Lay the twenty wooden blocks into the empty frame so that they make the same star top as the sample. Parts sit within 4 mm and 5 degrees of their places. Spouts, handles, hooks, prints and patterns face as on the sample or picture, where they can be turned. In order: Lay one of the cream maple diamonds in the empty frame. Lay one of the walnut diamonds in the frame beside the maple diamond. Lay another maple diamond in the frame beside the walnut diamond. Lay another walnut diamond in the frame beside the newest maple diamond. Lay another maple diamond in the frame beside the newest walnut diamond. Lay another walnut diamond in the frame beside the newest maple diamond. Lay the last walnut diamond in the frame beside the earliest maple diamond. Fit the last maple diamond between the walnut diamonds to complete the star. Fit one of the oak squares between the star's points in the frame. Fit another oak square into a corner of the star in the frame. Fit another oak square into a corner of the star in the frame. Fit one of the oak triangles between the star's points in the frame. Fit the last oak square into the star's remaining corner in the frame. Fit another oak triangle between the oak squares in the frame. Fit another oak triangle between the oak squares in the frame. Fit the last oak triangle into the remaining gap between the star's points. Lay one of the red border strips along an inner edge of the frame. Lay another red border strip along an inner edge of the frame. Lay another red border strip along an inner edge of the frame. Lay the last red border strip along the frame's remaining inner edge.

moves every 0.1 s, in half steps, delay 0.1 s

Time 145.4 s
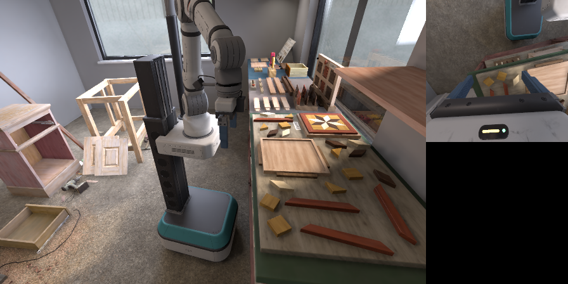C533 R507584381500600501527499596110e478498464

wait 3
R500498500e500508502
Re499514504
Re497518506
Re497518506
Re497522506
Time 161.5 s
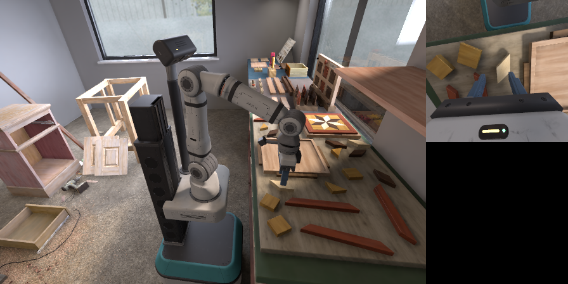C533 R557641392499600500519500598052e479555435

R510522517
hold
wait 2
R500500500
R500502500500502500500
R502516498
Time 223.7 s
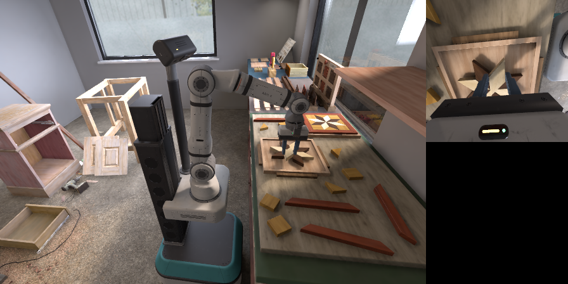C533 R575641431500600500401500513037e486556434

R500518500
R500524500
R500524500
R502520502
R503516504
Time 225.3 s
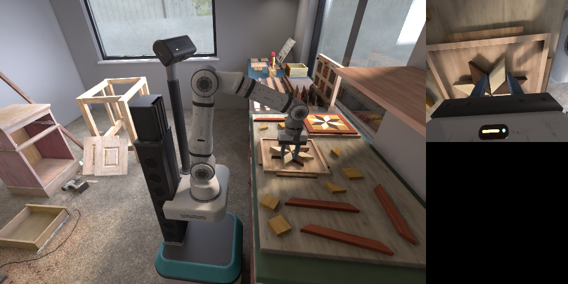C533 R576647432500600500401499513047e489556434

hold
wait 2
R500490500
R496480497500502500525
R490476485500506500500
R478480465500510500500
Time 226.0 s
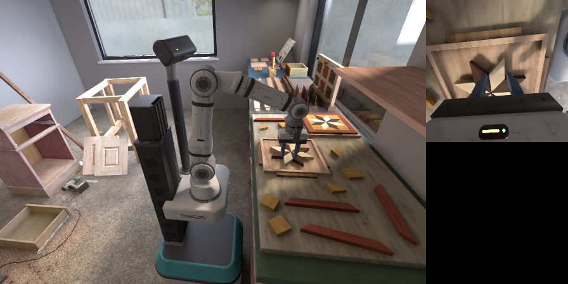C533 R575645432500600500401499513049e488556434

R465480441500516500500
R454478421500520502500
R443478408498524502500
R441484399498526500500
R437490397498528500500
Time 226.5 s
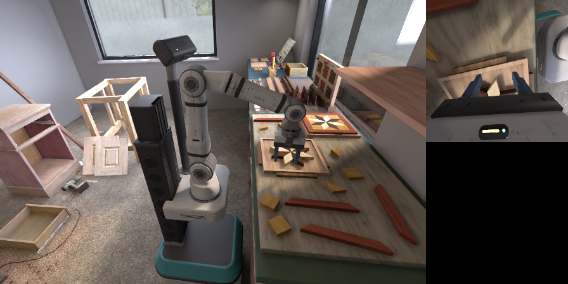C533 R565640414499600500404499529068e480555435

R437498395500528502500
R439506395500528502500
R439514395498528502500
R440518401498528502500
R447522410498524502500
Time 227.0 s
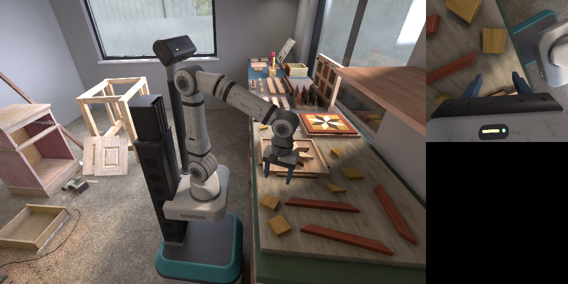C533 R550641389499600501414499551068e476555437

R459520428498520500500
R471516448498514500500
R484508472
hold
hold
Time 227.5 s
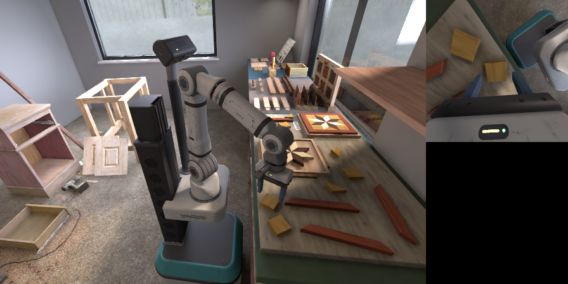C533 R542644375500600501422499562068e478555435

R500500500
hold
R500508500
R500520500
R500528500
R500528500
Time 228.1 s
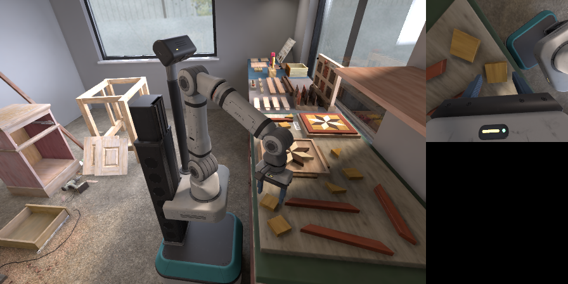C533 R542646375499600500421499562068e479555435

R500522500
R500514500
R500508500
hold
hold
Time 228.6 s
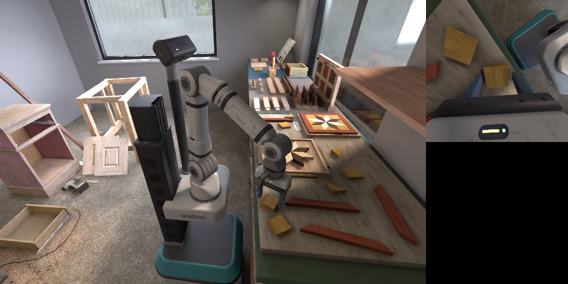C533 R542651375499600500421499562068e480555433

hold
R500500500500500502460
R500500500500500502460
R500500500500500500460
R500498500498500500460
R500498500500500500460
